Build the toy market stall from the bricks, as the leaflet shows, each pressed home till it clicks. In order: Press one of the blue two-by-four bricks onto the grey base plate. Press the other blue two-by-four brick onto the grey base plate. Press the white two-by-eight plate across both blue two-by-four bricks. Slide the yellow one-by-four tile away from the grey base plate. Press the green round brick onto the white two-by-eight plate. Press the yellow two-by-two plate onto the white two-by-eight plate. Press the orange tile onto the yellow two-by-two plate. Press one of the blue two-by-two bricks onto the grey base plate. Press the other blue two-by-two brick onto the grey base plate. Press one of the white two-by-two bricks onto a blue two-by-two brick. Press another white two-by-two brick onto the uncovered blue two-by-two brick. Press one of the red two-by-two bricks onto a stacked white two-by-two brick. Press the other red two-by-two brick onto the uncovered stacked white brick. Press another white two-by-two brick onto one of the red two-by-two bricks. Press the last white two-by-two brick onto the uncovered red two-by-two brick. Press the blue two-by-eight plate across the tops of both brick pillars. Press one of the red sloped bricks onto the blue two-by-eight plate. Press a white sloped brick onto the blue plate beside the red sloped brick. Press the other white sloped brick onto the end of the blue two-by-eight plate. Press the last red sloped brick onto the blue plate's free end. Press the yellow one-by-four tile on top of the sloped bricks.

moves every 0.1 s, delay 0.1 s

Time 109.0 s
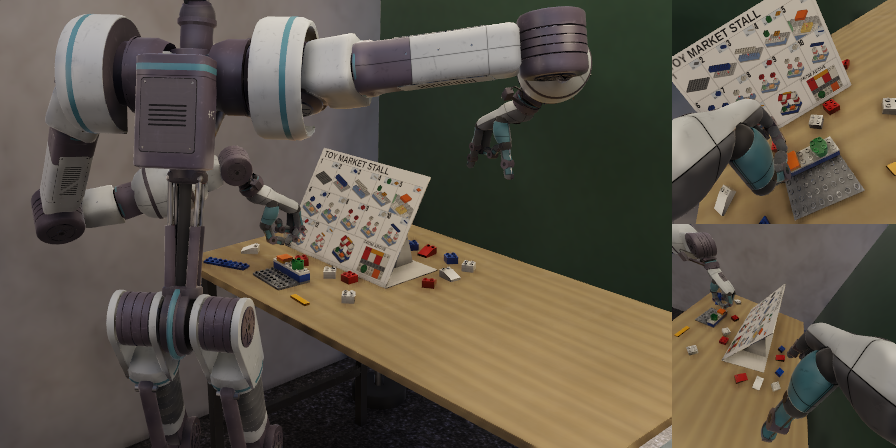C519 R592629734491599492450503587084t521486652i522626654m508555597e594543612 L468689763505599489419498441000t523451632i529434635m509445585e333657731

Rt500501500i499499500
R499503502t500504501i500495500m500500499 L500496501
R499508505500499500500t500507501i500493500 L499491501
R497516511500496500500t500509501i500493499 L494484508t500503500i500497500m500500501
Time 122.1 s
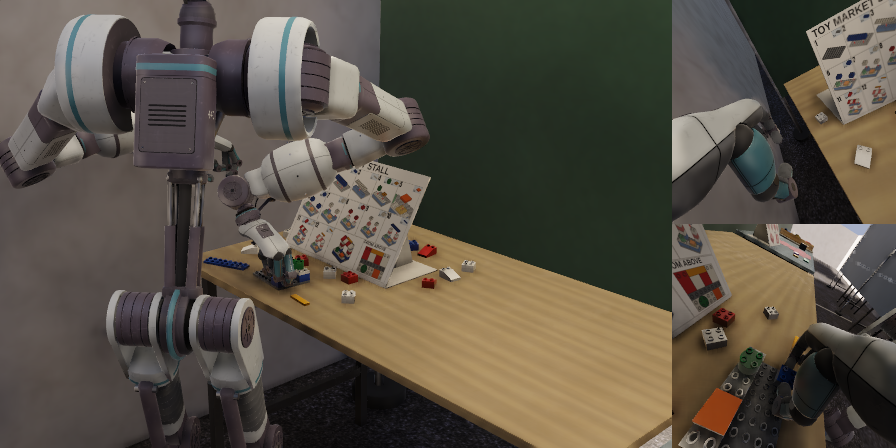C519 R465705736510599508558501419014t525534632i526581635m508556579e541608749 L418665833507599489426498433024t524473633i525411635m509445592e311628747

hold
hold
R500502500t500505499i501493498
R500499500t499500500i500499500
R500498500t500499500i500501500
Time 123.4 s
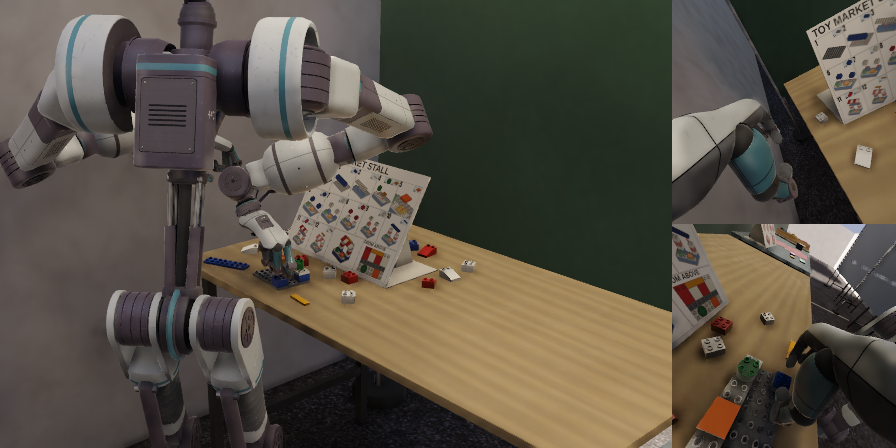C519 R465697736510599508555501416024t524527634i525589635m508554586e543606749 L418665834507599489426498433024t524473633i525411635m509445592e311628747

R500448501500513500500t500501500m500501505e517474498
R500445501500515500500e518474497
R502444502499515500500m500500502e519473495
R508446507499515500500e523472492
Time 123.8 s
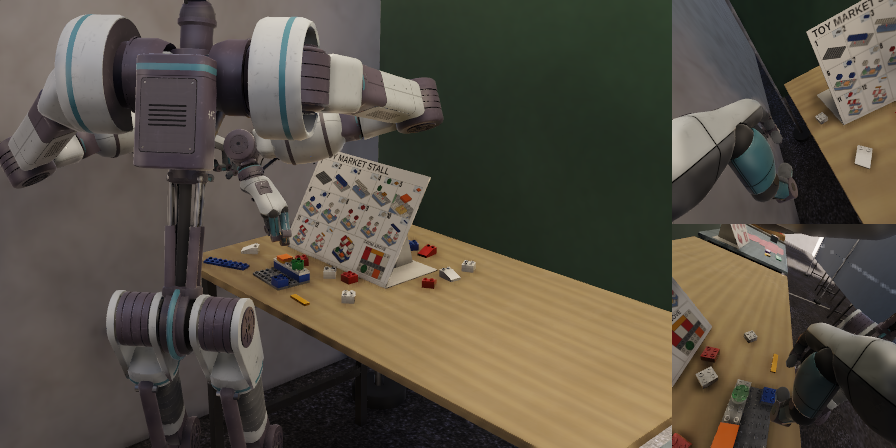C519 R465675736511599507538502407024t524528633i525589635m508555592e550595749 L418665834507599489426498433024t524473633i525411635m509445592e311628747

R515449513499516500500e527469487
R524457519499516500500
R532464527500515500500
R538474532500515500500
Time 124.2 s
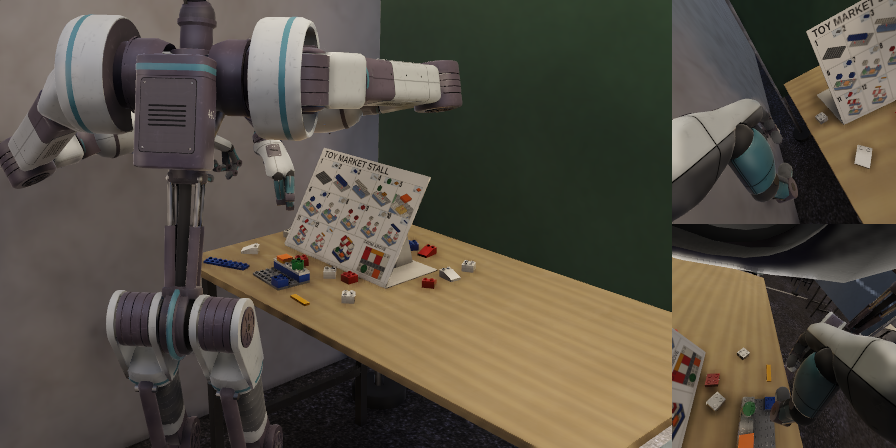C519 R473655743512599504516502401023t524528633i525589635m508554593e561583743 L418665834507599489426498433024t524473633i525411635m509445592e311628747

R541481534499515500500
R542485535500515500500e526485474
R542486535500515500500e522485477
R542486535500515499500e519487479
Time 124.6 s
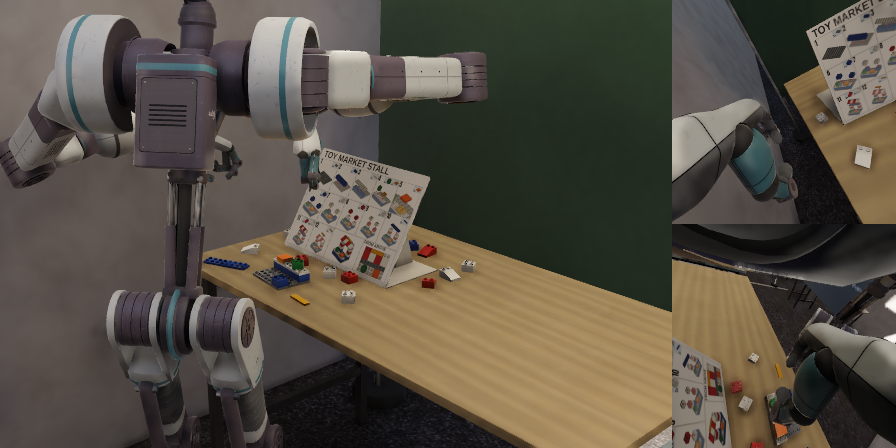C519 R490646757512599500494501400023t524528633i525589635m508554593e574576732 L418665834507599489426498433024t524473633i525411635m509445592e311628747

R543486535500515499500e515490482
R543485536501515499500e513491484
R542486535501515499500e510492487
R542487534501515499500e508493489
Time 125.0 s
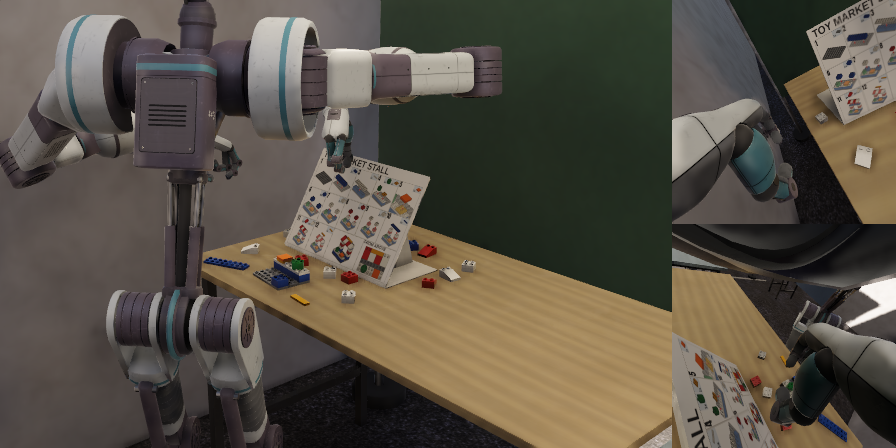C519 R506641770512599498475501403023t524528633i525589635m508554593e581571724 L418665834507599489426498433024t524473633i525411635m509445592e311628747

R542486535501514499500e505493493
R542486535501514499500e503493496
R542486535501515499500e501494499
R542486535501515499500e499494501
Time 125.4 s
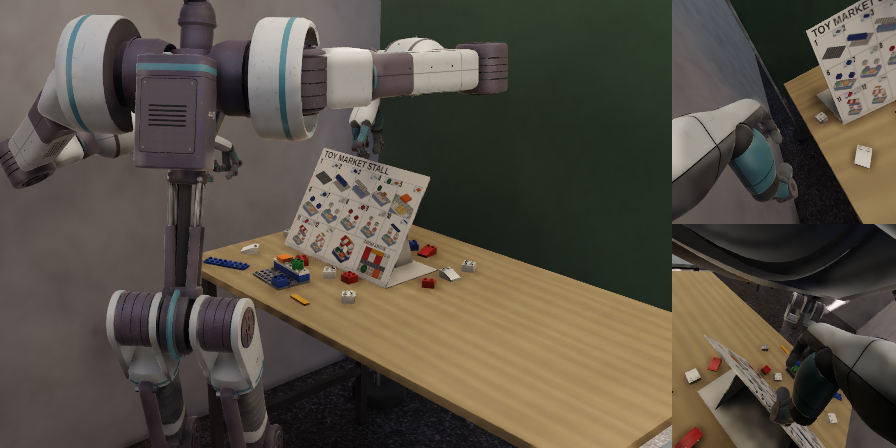C519 R526634786511599495452501412023t524528633i525589635m508554593e583568721 L418665834507599489426498433024t524473633i525411635m509445592e311628747

R542488535501515500500e497495504
R543491535501515499500e495496508
R542498534500514499500e493500511
R536516531500514499500e491507512
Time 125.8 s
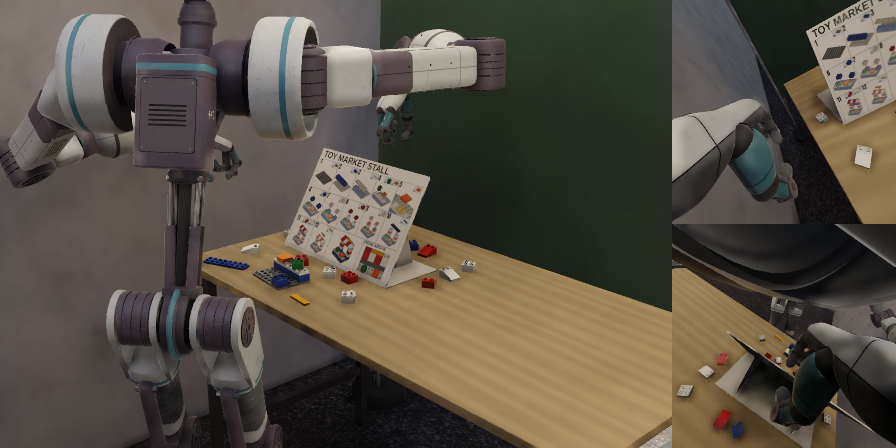C519 R544629801510599493433501426023t524528633i525589635m508554593e582566722 L418665833506599489426497433024t524473633i525411635m509445592e311627747

R528533525501515499500e492513511
R517547515501515498500e495519505
R507555507501514498500e498523500
R502558502501514499500e500525496
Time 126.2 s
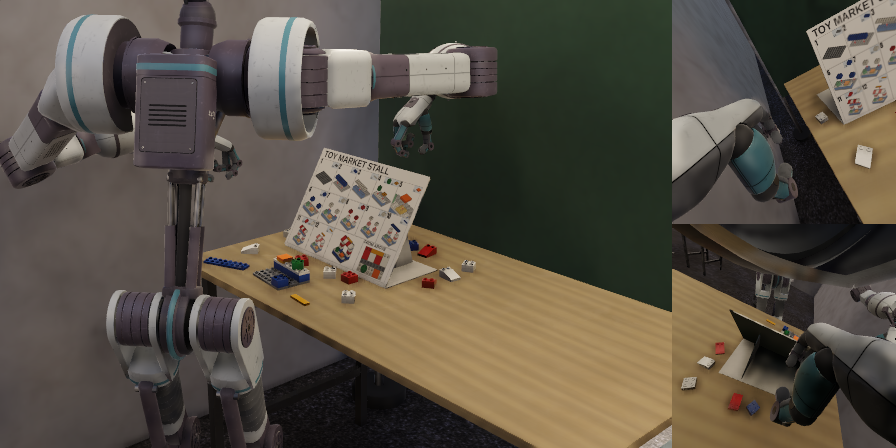C519 R554641809508599490420501440023t524528633i525589635m508554593e578571727 L418665834506599489426497433024t524473633i525411635m509445592e311628747

R500558500501515499500e501525495
R499558500501515499500e500525494
R499558500501515500500e498526495
R499558500501515500500e497526495
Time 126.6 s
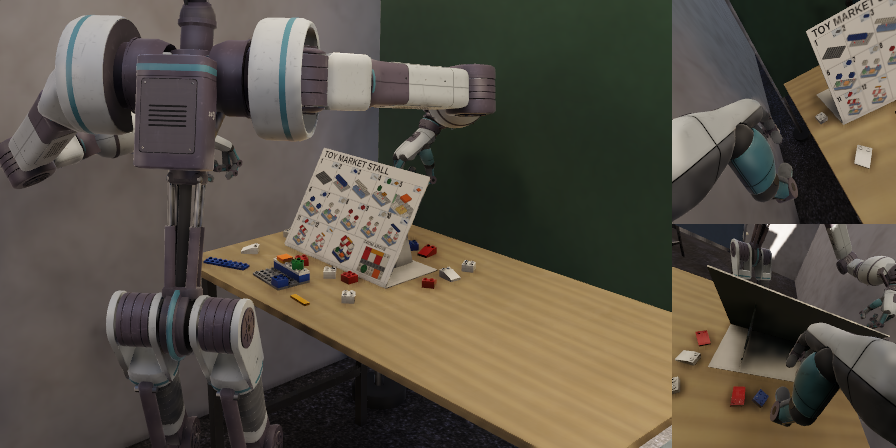C519 R555668810507599489408502461023t524528633i525589635m508554593e578582726 L418665834506599489426497433024t524473633i525411635m509445592e311628747

R498557500501514500500e496526496
R498553499501512500500e495525497
R498544500501510499500e495521498
R499531500501506499500e496514499
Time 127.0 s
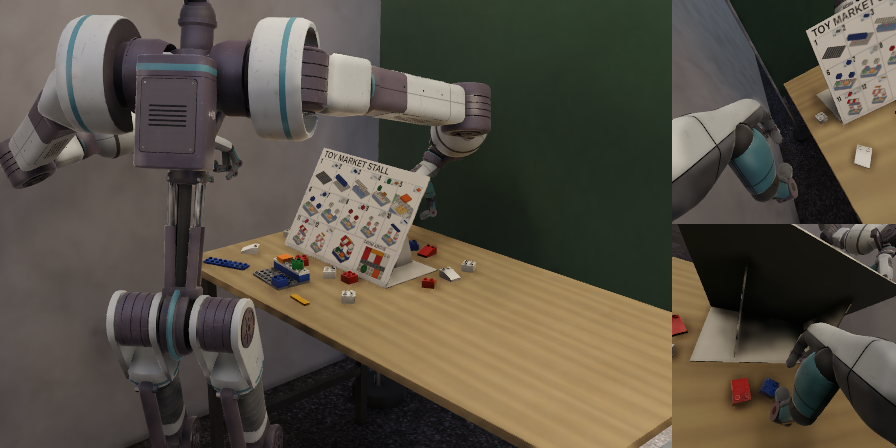C519 R555690810505599487402502479023t524528633i525589635m508554593e576593725 L418665834507599489426497433024t524473633i525411635m509445592e311628747

R498520499501503500500e497510499
R499509500
hold
hold
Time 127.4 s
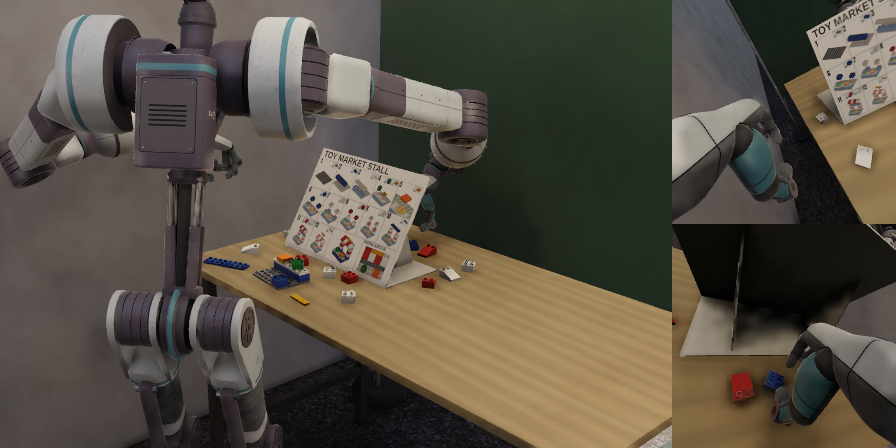C519 R555697810504599488401502484023t524528633i525589635m508554593e574597725 L418665834507599489426498433024t524473633i525411635m509445592e311627747

hold
hold
hold
R499503497
R499508494
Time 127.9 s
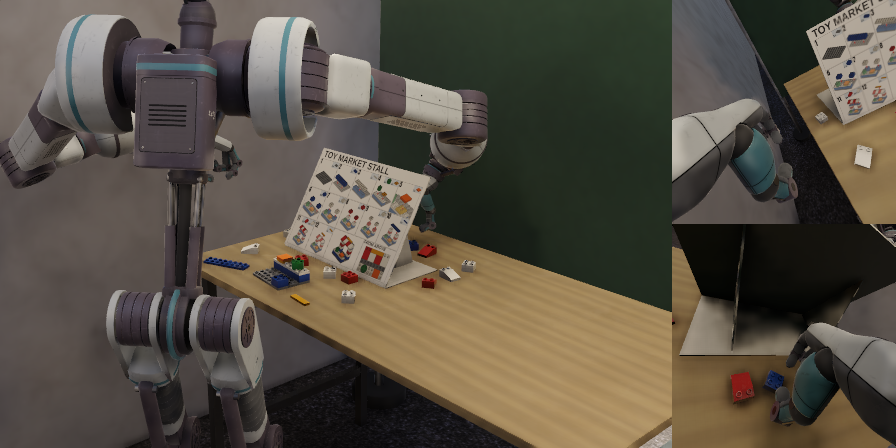C519 R555697810504599488401502484023t524528633i525589635m508554593e574597725 L418665834507599489426498433024t524473633i525411635m509445592e311628747

R499515493
R500521494500499500500t500502500i500499501
R500519497t500505500i501496501
R499513499
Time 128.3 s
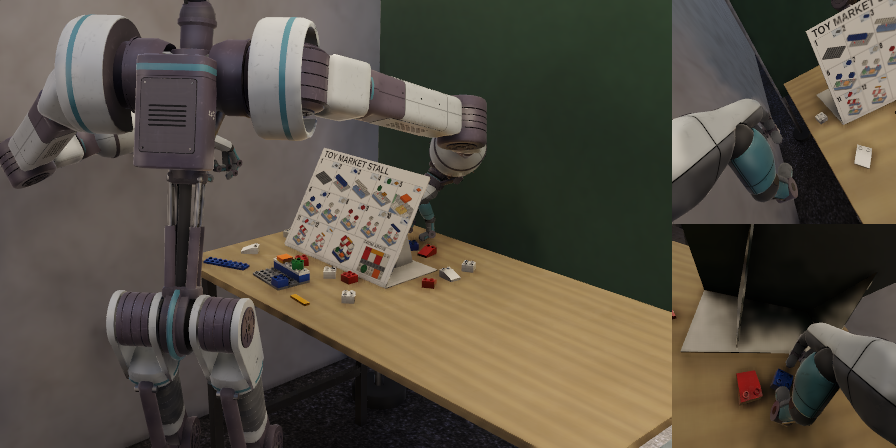C519 R554704807504599488402502483022t524529634i525589635m508554593e574600724 L418665833507599489426497433024t524473633i525411635m509445592e311628747

R500506500i501495500
Ri500495500
Rt500501500i500495500
Rt500497500i500499500
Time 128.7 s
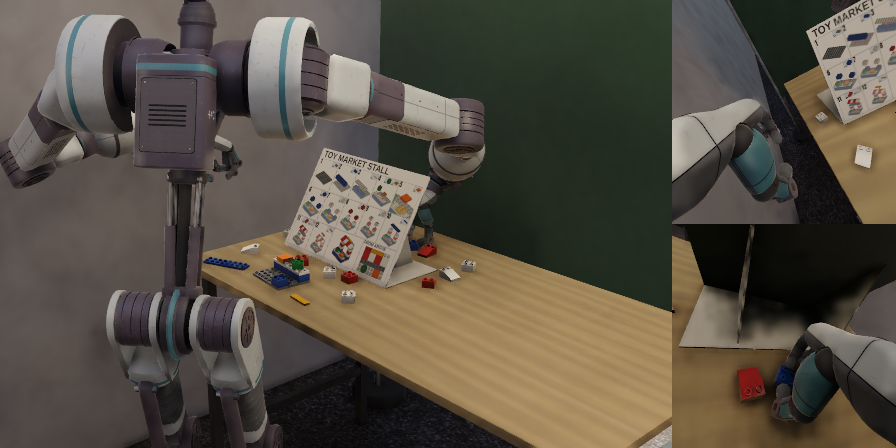C519 R554707807504599488402502483016t524532634i526583636m508554593e572602725 L418665834507599489426498433024t524473633i525411635m509445592e311628747

Rt500502498i500496498m500500499
Rt501508497i502492496m500499496
Rt501512496i502490495
Rm500500496
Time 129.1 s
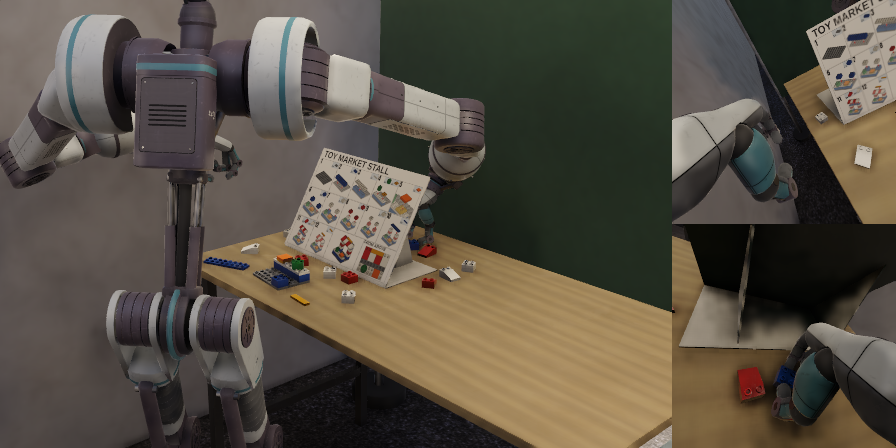C519 R554707807504599488402502483013t524533632i526580635m508554590e572602724 L418665834507599489426497433024t524473633i525411635m509445592e311628747

Rt501512497i502488496m500500496
Rm500500496
Rm500500496
Rt501511496m500500496
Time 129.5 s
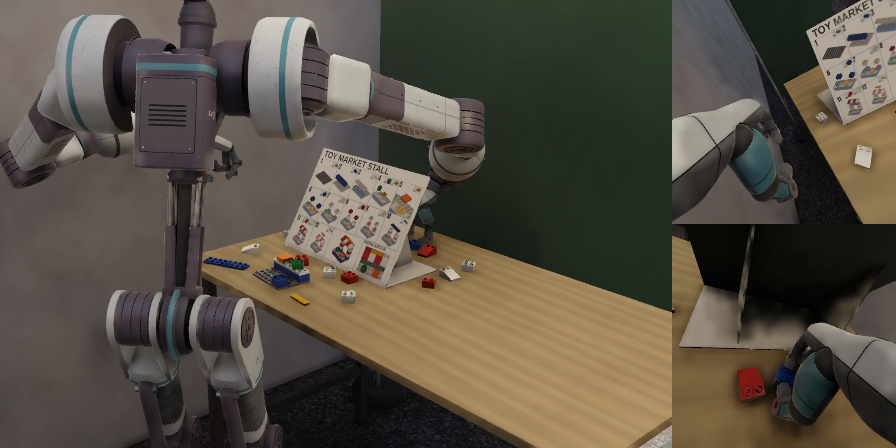C519 R554707807504599488402502483012t524534633i527580636m509554585e572602724 L418665834507599489426497433024t524473633i525411635m509445592e311628747

R500499500
R500494500i502488494m500501497
R500487500500499500500e505490499
R500474500500496500500e508483499
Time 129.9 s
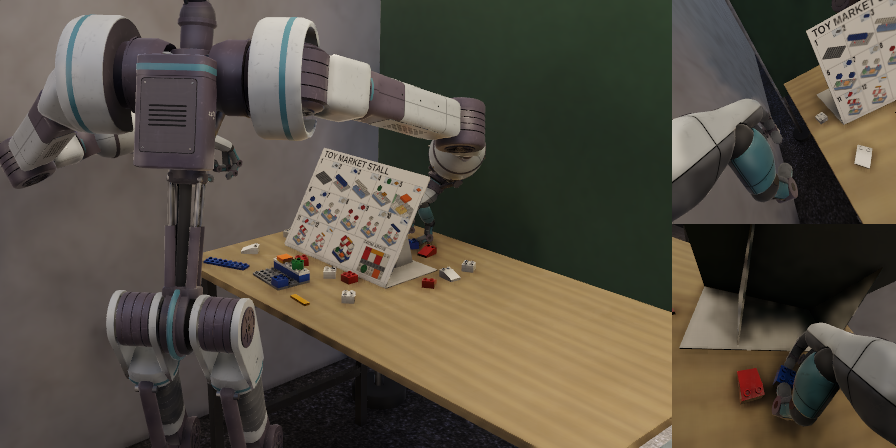C519 R554706807504599488402502483013t524534633i527581636m509554581e573602724 L418665834507599489426497433024t524473633i525411635m509445592e311628747

R499462500500493500500m500501498e509479498
R499451500500490500500e509475498
R500445500500487500500e508473500
R499443500499486500500e506473502
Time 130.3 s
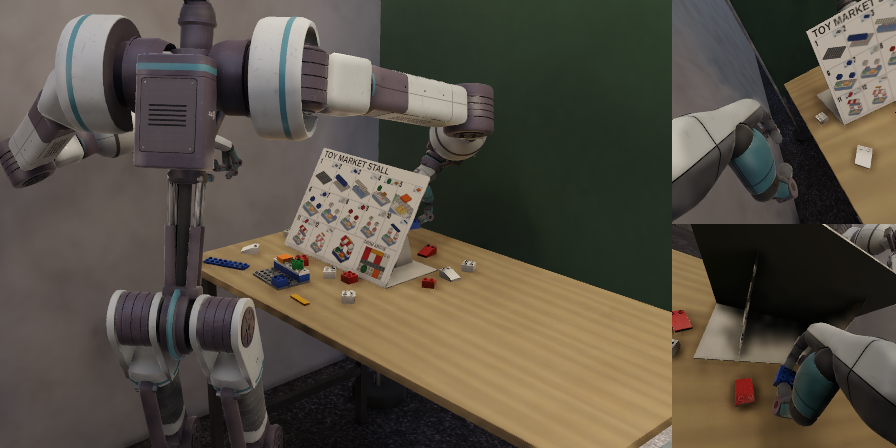C519 R554688807506599490404503471013t524534633i527580636m509556579e577593723 L418665834507599489426498433024t524473633i525411635m509445592e311627747

R499443500499485500500e505474503
R500441500499485500500e503474503
R499442500499486500500e502475504
R497442499499486500500e501475504
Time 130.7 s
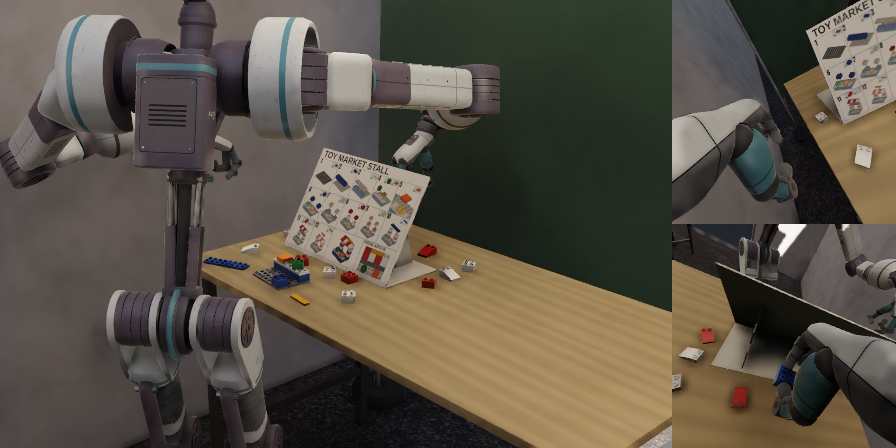C519 R554663807508599492413503451013t524534633i527580636m509556579e580582723 L418665834507599489426497433024t524473633i525411635m509445592e311628747

R494444497499486500500e501477503
R484446493499486500500e501477501
R472454486498486500500e502481499
R461469480498485500500e502487499
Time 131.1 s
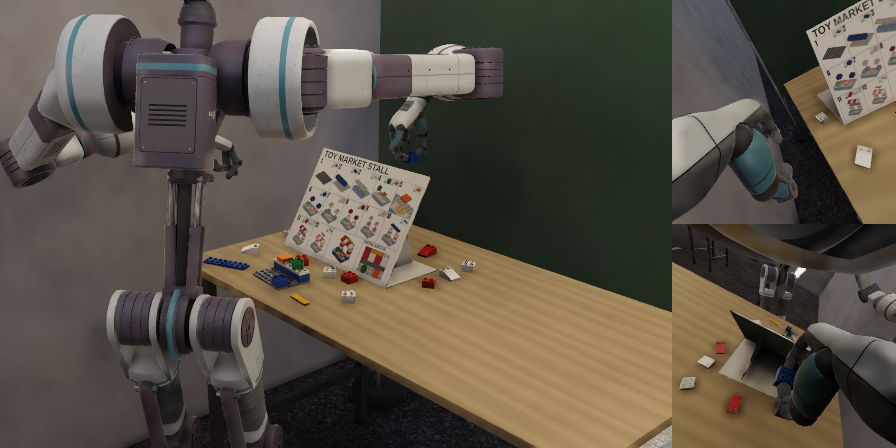C519 R550640805510599493424503435013t524534633i527580636m509556579e581571723 L418665834507599489426498433024t524473633i525411635m509445592e311627747

R453481477499485500500e501493500
R449490476499486500500e498496502
R447495475499486501500e496498505
R446498474499486501500e494500509
